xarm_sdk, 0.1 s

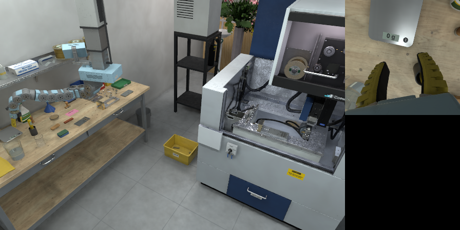R 745 329 148, 20 3 -98, 12 -99 0, 61. Base. Camera -1014 1738 1429, 19 -81 -56, -98 -22 0
arm.set_servo_cartesian([745.0, 329.0, 147.6, -180.0, -11.8, 6.8])
arm.set_gripper_position(559)
base.move(0.0, 0.0, 0.0)

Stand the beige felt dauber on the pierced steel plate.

arm.set_servo_cartesian([753.8, 290.0, 141.6, -179.8, -13.8, 7.8])
arm.set_gripper_position(553)
base.move(-0.2, 0.1, 0.0)
